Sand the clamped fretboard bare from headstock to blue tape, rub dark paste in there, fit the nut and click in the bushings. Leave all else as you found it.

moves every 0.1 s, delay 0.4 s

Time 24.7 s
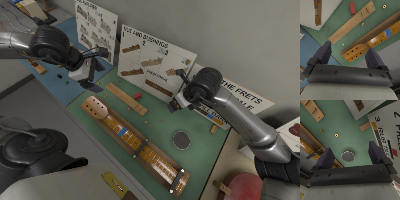C564 R537609300487599511586506551094e598587239 L451592320528595510507508401094e361537290 E538564

hold
R500499500 L500499500
R500496500e500496500 L500496500e500496500
R500491500e500491500 L500492500e500491500
R500487500e500487500 L500488500e500487500
R500484500e500484500 L500484500e500484500
R500481500e500481500 L500480500e500481500
R500477500e500478501 L500477500e500479500
R500474500e500476501 L500474500e500478499
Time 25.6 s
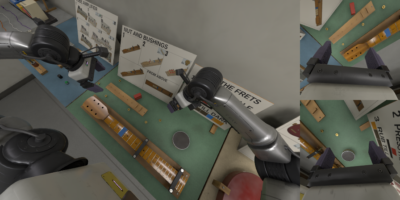C564 R537607300487599511586506551094e598585240 L451591320528595510507508401094e361535290 E538564

R500476500e500478501 L500476500e500479500
R500479500e500479500 L500478501e500479500
R500480500e500479500 L500480500e500479500
R500480500e500479500 L500480500e500479500
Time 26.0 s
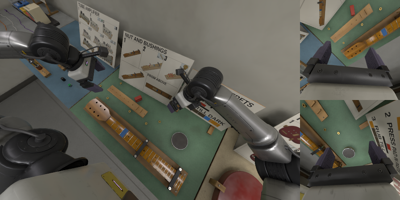C564 R534606301487599511586506550094e594584241 L448590322528595510507508401094e358534293 E538564

R500479500e500479500 L500479500e500480500
R500480500e500480500 L500480500e500480500
R500480500e500480500 L500480500e500480500
R500480500e500480500 L500480500e500480500
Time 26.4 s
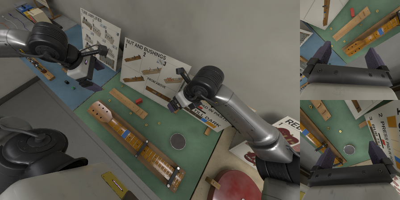C564 R533605294487599511586506551094e595584235 L447588315528595510508508401094e357534284 E538564

R500481500e500481500 L500481500e500480500
R500481500e500481500 L500481500e500480501
R500479500e500479500 L500479500e500479501
R500478500e500477500 L500478500e500478500
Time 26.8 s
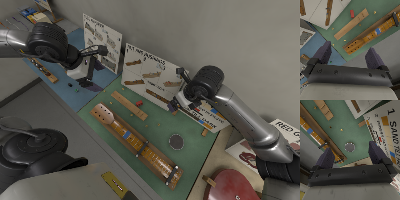C564 R533605299487599511587506549094e593584238 L448589321529595509505508400094e357535293 E538564

R500477500e500478500 L500478500e500478500
R500477500e500478500 L500478500e500478500
R500478500e500478500 L500478500e500478500
R500478500e500478500 L500478500e500477500
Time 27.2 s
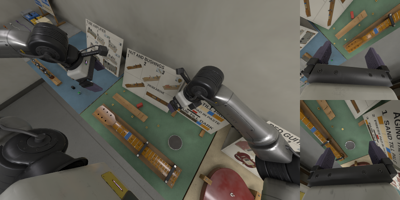C564 R535608297487599511586506550094e596587237 L449591318528595510507508401094e359538288 E538564

R500479500e500478500 L500478500e500477500
R500478500e500478500 L500478500e500478500
R500478500e500478500 L500478500e500478500
R500479500e500478500 L500478500e500478500
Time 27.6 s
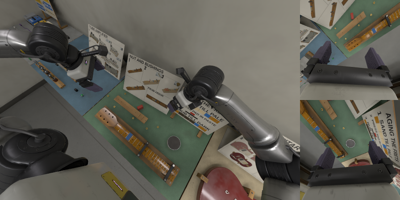C564 R528605298487599511586506551094e590584239 L443588318528595510508508401094e353535287 E538564

R500478500e500478500 L500478500e500478500
R500478500e500478500 L500478500e500478500
R500478500e500478500 L500478500e500478500
R500479500e500478500 L500479500e500478500
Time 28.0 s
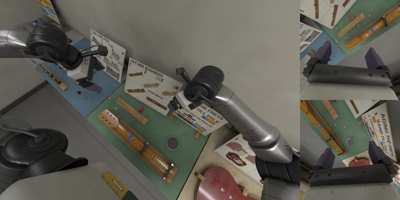C564 R537607297487599511586506551094e598586237 L451590317528595510508508401094e361537287 E538564

R500481500e500480500 L500481500e500479501
R500484500e500482499 L500484500e501479501
R500488500e500486499 L500488500e501484501
R500492500e500491500 L500493500e500491501
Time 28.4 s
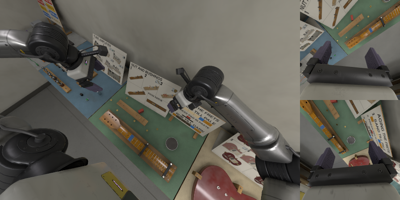C564 R533607299487599511586506550094e594586238 L447591319528595510507508401094e357537290 E538564

L500496500e500497500
L500498500
hold
hold
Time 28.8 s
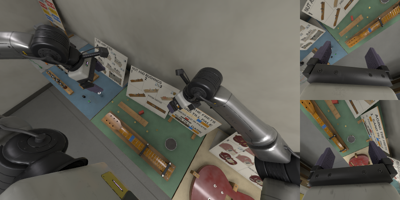C563 R534608299487599511586506551094e596587239 L448592319528595510508508401094e358536289 E538564

hold
hold
B500503500
B500509500
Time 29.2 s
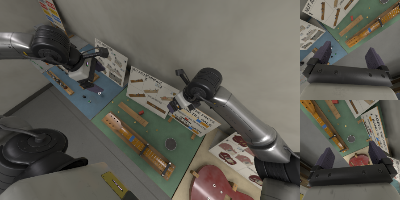C563 R534609299487599511586506551094e596587239 L449592319528595510508508401094e358537290 E538564

B500517500
B500526500
B500533500
B500540500
B501546500
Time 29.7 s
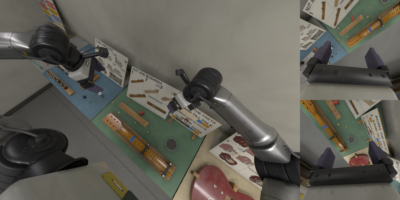C564 R532609300487599511587506550094e592588239 L446593321529595509506508401094e356538293 E538564

B501551499
B500557499
B500561500
B500565500
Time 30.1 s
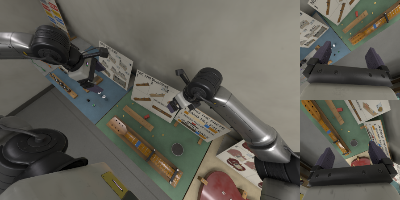C565 R526611299487599510586506551094e590589238 L440594319528595510508508401094e352539287 E538564

B500568500
B500570499
B500570499
B501571500
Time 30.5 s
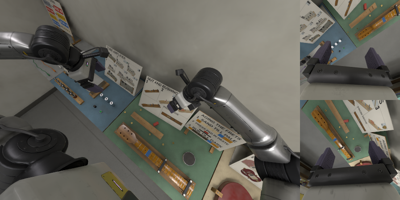C564 R529608304487599511586506551094e590586244 L443591324528595510508508401094e353536293 E538564

B501570500
B500569500
B499566499
B500563499
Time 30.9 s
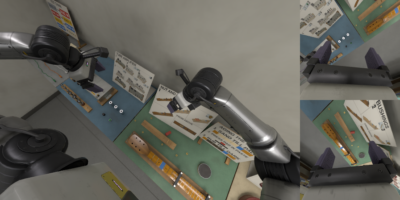C564 R530609302487599510586506551094e594587240 L444592321528595510508508401094e357537289 E538564

B501559500
B500555500
B500549500
B500543500
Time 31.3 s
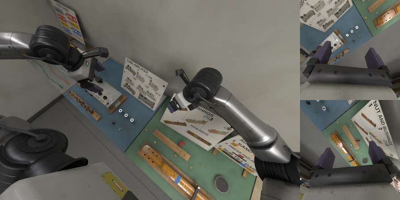C564 R529609302487599511586506551094e593588240 L443593322528595510507508401094e356538290 E538564

B500536500
B500529500
B500522499
B500514499
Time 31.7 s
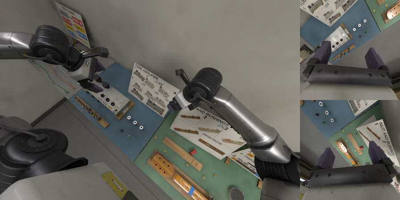C564 R533604301487599511586506551094e594583241 L447587321528595510508508401094e357533291 E538564

B500506500
hold
hold
hold
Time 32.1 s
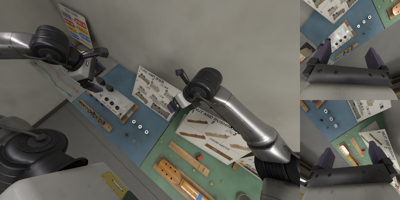C565 R533613301487599511587506549094e594592240 L448597323529595509506508400094e358542295 E538564

hold
hold
E491500
E471500
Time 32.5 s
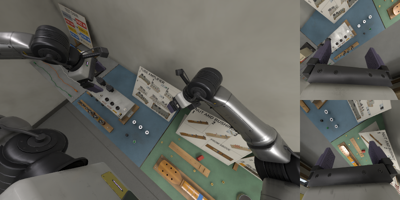C564 R534609298487599511586506550094e595587238 L448592319528595510507508401094e358537290 E538564

E444501
E415502
E388502
E364502
E346502
E335502
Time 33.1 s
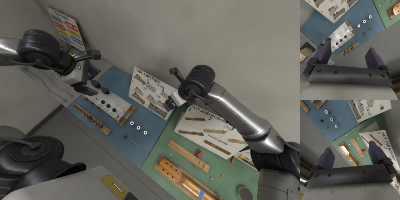C564 R530609300486599510583506556094e594587244 L443592316528595511513508401094e355537281 E532564

E331503
E334503
E344503
E359502
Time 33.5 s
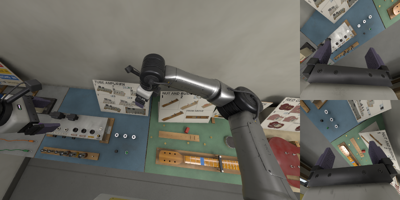C565 R494609303483599502546506589094e578587285 L411592275519595523559508420094e350537202 E501564

E381502
E408501
E439501
hold
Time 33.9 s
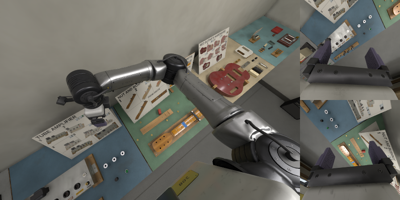C565 R447609284486599490475506597094e522588326 L403593207499595530597508479094e406538112 E460565

hold
hold
hold
hold
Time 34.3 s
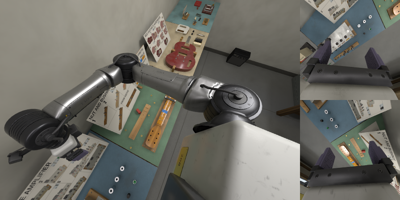C566 R433612251492599485432506573094e478590324 L431595163484595526595508529094e480540081 E433565

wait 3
R501501499499499500500
R502502496496498499500
R503503493493497499500
R504505490490495499500e504508503
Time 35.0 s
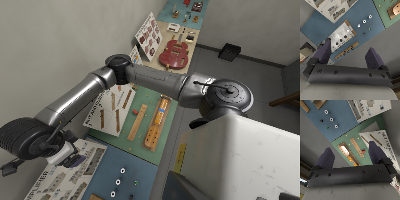C566 R431610244494599484426506567094e470589320 L437594156482595524593508537094e492539078 E431566

R505506488488494499500e506509506
R506505486485493498500e507513505
R508504483482492499500e509518505
R508502482479492500500e511520506
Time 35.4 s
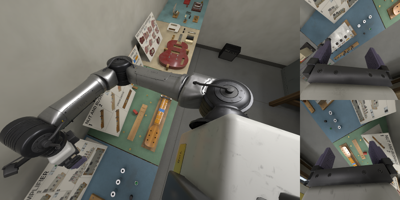C566 R432612241496597475423513562094e472592321 L437594156482595524593508537094e492539078 E431566

R508500481476493500500e513522506
R508497481474494501500e515524506
R507494482471496503500e518526507
R504491485470498504500e520527508
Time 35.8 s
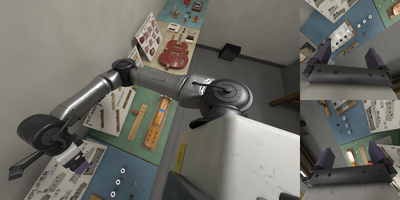C566 R435613234502587450417529547094e475599323 L437594156482595524593508537094e492539078 E431566

R502488489469501505500e522527507
R498485494468504506500e524528506
R494484500468508507500e526528506
R490484507469513507500e529527506
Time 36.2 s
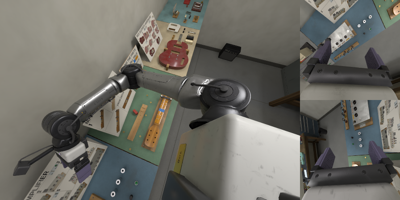C566 R438612227504563423413541529094e480607325 L437594156482595524593508537094e492539078 E431566

R486485515471518507500e531527506
R483489524474522506500e533526505
R480496532476525505500e534525504
R478502540480529503500e536523504
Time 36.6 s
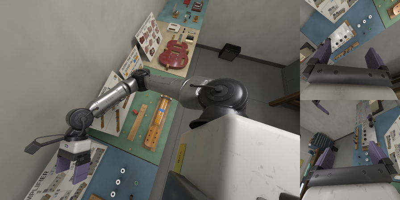C566 R436604226489515402411543516094e494621329 L437594156482595524593508537094e492539078 E431566

R479511546484532500500e537521503
R481519552488534498500e538519503
R485529556492535494500e538517502
R490537558496535491500e538515502
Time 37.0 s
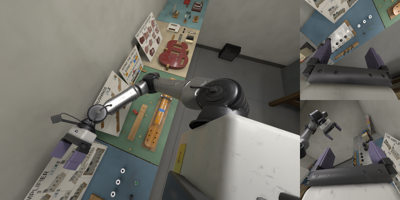C566 R429602237459483410415544530094e504629331 L437594156482595524593508537094e492539078 E431566

R496545559500534488500e537513501
R504550558503532485500e537510501
R512554556505530482500e536507501
R519557553507528479500e534505501
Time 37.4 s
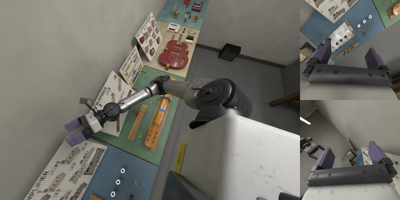C566 R421611260420475445442555560094e520637332 L437594156482595524593508537094e492539078 E431566

R525557548509525477500e532504501
R531554543509521476500e530502501
R536552538509518476500e528500501
R539548533509515476500e526500500
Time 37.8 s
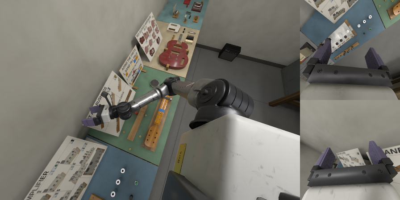C566 R424634285401499487489559580094e537642333 L437594156482595524593508537094e492539078 E431566

R540543528509513476500e523499500
R540537524508510477500e520498500
R538532520507508479500e518498500
R536527515506506481500e515498500
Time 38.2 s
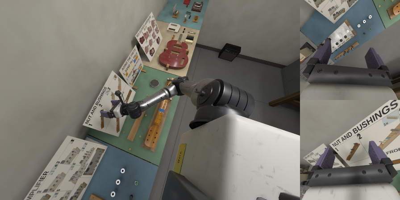C566 R438657303408533519533542584094e550642334 L437594156482595524593508537094e492539078 E431566

R531521512504505483500e513498500
R526516510503504486500e510498500
R521512507503503489500e508498500
R515508505502502492500e506499500
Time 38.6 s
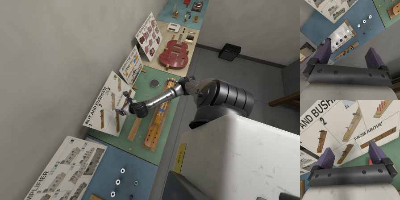C566 R457674313429559538556515582094e561641335 L437594156482595524593508537094e492539078 E431566

R508505503501501496500
R503502501
hold
hold
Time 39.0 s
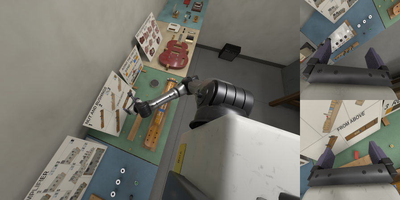C566 R466679317441568543561502579094e565640335 L437594156482595524593508537094e492539078 E431566

R500507500500500500460
R500515500500500500460
R500528500500500499460
R499538500500500499460
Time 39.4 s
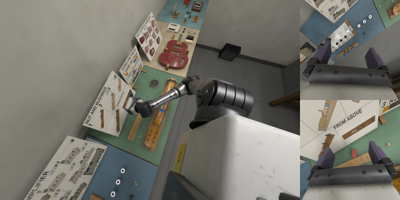C566 R467680317443569544561500579094e566640335 L437594156482595524593508537094e492539078 E431566

R500543499500500500462
R501542500
R501532500
R500520499
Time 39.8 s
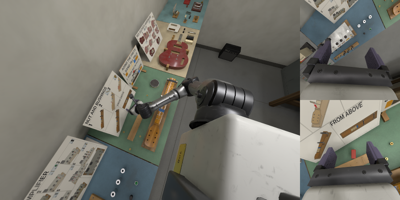C566 R467691318444570544561500579074e565643331 L437594156482595524593508537094e492539078 E431566

R500509500
R500503500
hold
hold
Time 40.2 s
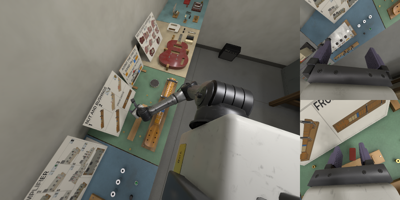C566 R467705317443570544561500579045e565646327 L437594156482595524593508537094e492539078 E431566

R500503501500501500489
R499508501500503500500
R499514502500507500500
R499518503500510500500
R499518502500508500500
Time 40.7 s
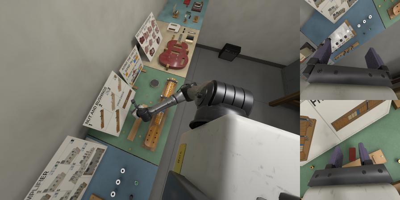C566 R467706317443570544561500579045e564647326 L437594156482595524593508537094e492539078 E431566

R500517501
R500512501
R501507500
hold
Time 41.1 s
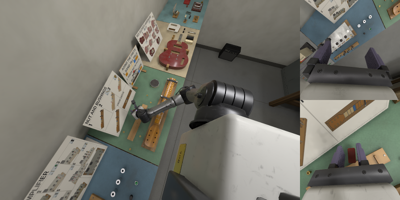C566 R467712318448570549569500573034e562650322 L437594156482595524593508537094e492539078 E431566

hold
R500500500500500500467
hold
hold
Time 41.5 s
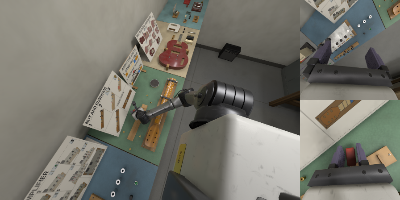C566 R467717319449569551571500571034e561652319 L437594156482595524593508537094e492539078 E431566

hold
hold
hold
hold
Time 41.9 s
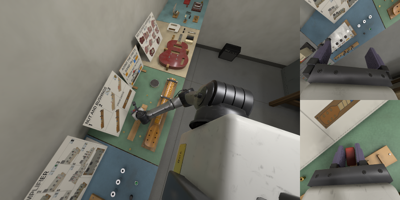C566 R467717319449570551571500571022e561652319 L437594156482595524593508537094e492539078 E431566

hold
R500496500
R500491500500499500500
R504483500500498500500
R509475499499496500500
R521469499499494500500
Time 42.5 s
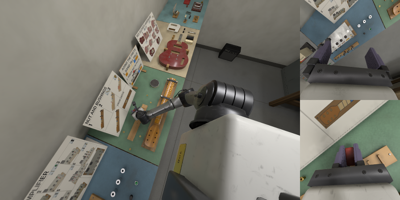C566 R467717319449570551571500571022e561652319 L437594156482595524593508537094e492539078 E431566

R531468499499492501500
R540473498499490501500
R545480498499490501500
R547486498499490501500
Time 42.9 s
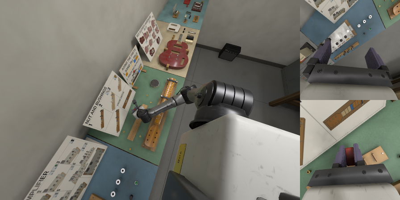C566 R469708318447570548567501574022e564649323 L437594156482595524593508537094e492539078 E431566

R549491497499490501500
R549496497499490501500
R549501498499490501500e529465511
R547506498499491501500
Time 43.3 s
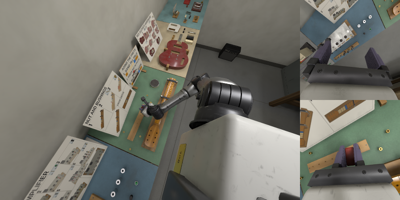C566 R487698317440570539556502583022e579636335 L437594156482595524593508537094e492539078 E431566

R544510497499492500500
R531511498499493500500
R518510499500496500500
R507506500500498500500
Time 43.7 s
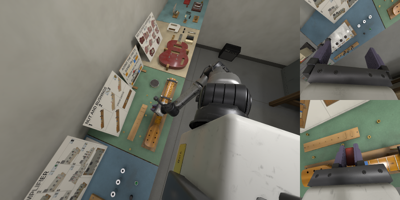C566 R511697316433569527542505591022e596617343 L437594156482595524593508537094e492539078 E431566

hold
hold
R500500500
hold
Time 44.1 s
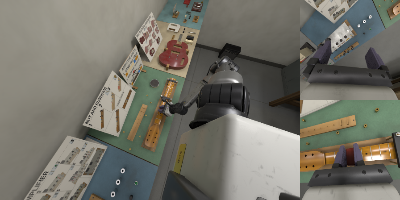C566 R521701316431569522535506593021e599613343 L437594156482595524593508537094e492539078 E431566

hold
R499500499501500502500
R498500497503500504500
R498500495505500507500
R497499494506500509500
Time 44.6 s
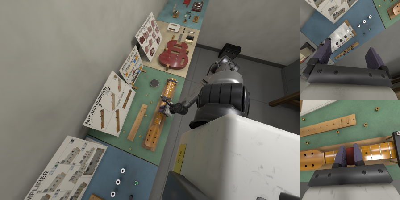C566 R521701316431570521535506594021e599612343 L437594156482595524593508537094e492539078 E431566

R497499493507500510500
R497499494506501510500
R498499495504500507500
R499499497503500504500
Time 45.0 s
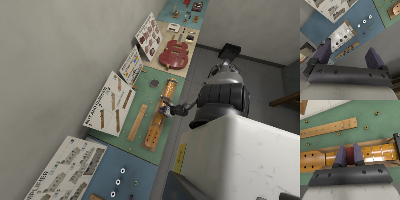C566 R520701314426563525534503594021e601615340 L437594156482595524593508537094e492539078 E431566

R499501499
R500502500500500501511
R500501501500500500500
hold
